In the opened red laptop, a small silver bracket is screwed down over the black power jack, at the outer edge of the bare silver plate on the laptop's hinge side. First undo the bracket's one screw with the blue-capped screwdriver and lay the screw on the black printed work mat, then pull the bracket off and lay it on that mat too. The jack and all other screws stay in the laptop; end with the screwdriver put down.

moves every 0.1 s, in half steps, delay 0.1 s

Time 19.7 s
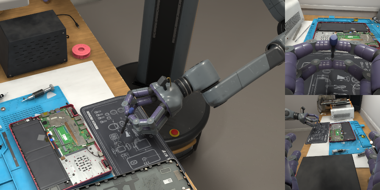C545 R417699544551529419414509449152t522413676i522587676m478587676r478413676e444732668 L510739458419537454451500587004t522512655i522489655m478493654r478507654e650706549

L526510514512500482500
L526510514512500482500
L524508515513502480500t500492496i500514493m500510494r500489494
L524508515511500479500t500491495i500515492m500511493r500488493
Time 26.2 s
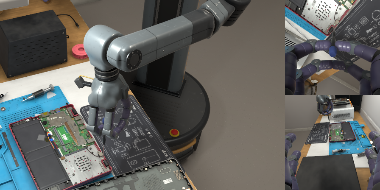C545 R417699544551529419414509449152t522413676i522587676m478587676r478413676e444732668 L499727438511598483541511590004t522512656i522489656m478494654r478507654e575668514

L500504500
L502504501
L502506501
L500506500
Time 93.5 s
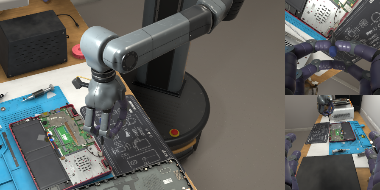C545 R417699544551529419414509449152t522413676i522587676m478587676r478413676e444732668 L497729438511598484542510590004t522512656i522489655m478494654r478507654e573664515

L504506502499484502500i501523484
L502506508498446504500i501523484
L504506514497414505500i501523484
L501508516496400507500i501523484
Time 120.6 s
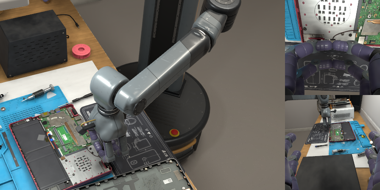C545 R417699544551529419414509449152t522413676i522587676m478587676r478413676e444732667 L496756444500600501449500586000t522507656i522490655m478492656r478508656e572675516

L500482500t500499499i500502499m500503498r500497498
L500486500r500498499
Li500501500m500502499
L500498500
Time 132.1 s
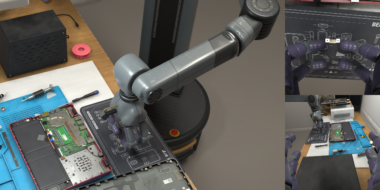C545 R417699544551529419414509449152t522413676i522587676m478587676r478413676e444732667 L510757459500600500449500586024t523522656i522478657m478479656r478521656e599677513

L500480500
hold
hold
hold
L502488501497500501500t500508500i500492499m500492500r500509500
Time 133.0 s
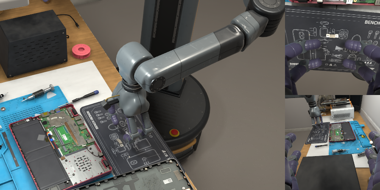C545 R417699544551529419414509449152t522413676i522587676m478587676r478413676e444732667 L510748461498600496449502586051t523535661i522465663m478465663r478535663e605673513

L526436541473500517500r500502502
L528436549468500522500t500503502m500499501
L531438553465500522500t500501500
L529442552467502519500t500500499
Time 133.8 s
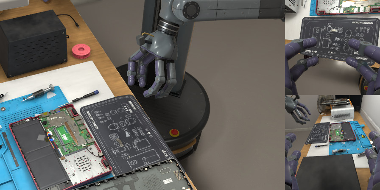C545 R417699544551529419414509449152t522413676i522587676m478587676r478413676e444732667 L521722478472584454445525580063t522541668i522459668m478459668r478541668e644665527

L501498503
L500500500500500500500
L500500500
hold
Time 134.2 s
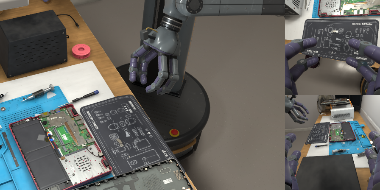C545 R417699544551529419414509449152t522413676i522587676m478587676r478413676e444732667 L521721479470582451445527579063t522541668i522459668m478459668r478541668e646665528

hold
hold
hold
hold
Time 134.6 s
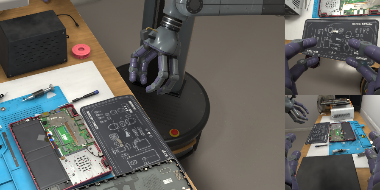C545 R417699544551529419414509449152t522413676i522587676m478587676r478413676e444732667 L521721479470582451445527579063t522541668i522459668m478459668r478541668e646665528

hold
hold
hold
hold
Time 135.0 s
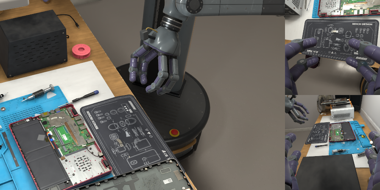C545 R417699544551529419414509449152t522413676i522587676m478587676r478413676e444732667 L521721479470582451445527579063t522541668i522459668m478459668r478541668e646665528

done
